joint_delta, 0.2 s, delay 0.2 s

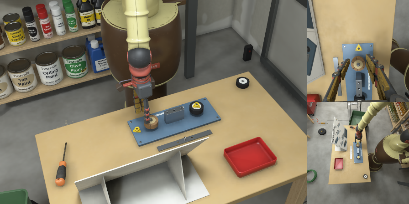R joints 15 16 46 98 -1 20 -110, 482 -120 100, 1 -1 -100, -100 -10 -1, 54. Torso joints 384. Base. Camera 1492 -328 1166, -70 17 -70, 28 96 -4

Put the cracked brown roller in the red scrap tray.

R469490504513505494525521 B500500500
